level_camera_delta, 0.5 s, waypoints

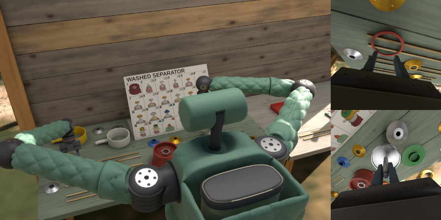R 194 992 1482, 0 100 0, 100 0 -7, 16. L -524 1147 1267, 14 90 -41, 95 0 32, 46. Base. Camera 1199, -1 54 84, 100 2 0

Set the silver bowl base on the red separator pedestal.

R346491389500500500484 L500500500500500500499 B500500500
